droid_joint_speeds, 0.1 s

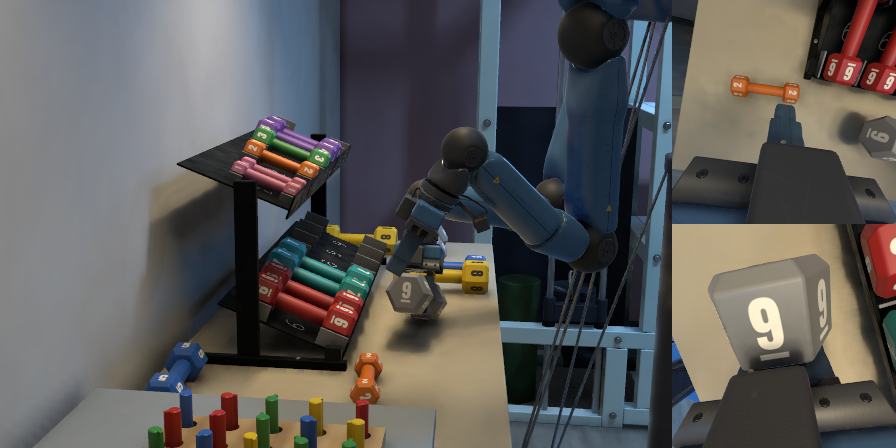R joints -41 10 92 19 -85 -48, 394 153 64, -1 42 -91, 100 1 0, 37. L joints 42 -9 140 15 -106 -24, 367 402 211, 47 9 -88, 20 -98 0, 0. Torso joints 646. Base. Camera 14 1806 587, 30 -93 -21, -95 -31 0

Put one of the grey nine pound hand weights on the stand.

[0.34, -0.31, 0.29, 0.66, 0.32, -0.41, 1.00, 0.00, 0.01, -0.01, 0.00, 0.00, 0.00, 1.00, 0.000, 0.000, 0.000, 0.00]
